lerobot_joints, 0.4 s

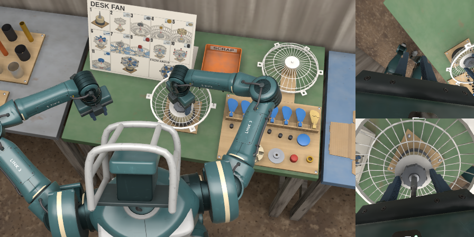R joints 101 36 -114 99 -84 71 122, 468 -159 87, 1 1 -100, -88 -48 -1, 68. L joints 117 37 -106 111 -70 84 -91, 406 125 228, 1 1 -100, 33 -94 0, 29. Torso joints 383. Base. Camera -296 -85 1574, 43 -3 -90, -15 -99 -4
{"right_j1.pos": 101.0, "right_j2.pos": 36.2, "right_j3.pos": -114.4, "right_j4.pos": 99.4, "right_j5.pos": -84.0, "right_j6.pos": 70.6, "right_j7.pos": 121.7, "right_grip.pos": 62, "left_j1.pos": 117.4, "left_j2.pos": 36.5, "left_j3.pos": -106.1, "left_j4.pos": 110.6, "left_j5.pos": -69.8, "left_j6.pos": 83.5, "left_j7.pos": -90.8, "left_grip.pos": 27, "t1.pos": 383.3, "forward.pos": 0.0, "left.pos": 0.0, "turn_left.pos": 0.0}

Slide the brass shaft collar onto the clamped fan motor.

{"right_j1.pos": 102.5, "right_j2.pos": 36.4, "right_j3.pos": -113.7, "right_j4.pos": 100.2, "right_j5.pos": -83.4, "right_j6.pos": 71.9, "right_j7.pos": 122.5, "right_grip.pos": 63, "left_j1.pos": 117.5, "left_j2.pos": 36.6, "left_j3.pos": -106.1, "left_j4.pos": 110.7, "left_j5.pos": -69.8, "left_j6.pos": 83.5, "left_j7.pos": -90.7, "left_grip.pos": 26, "t1.pos": 383.4, "forward.pos": 0.0, "left.pos": 0.0, "turn_left.pos": 0.0}
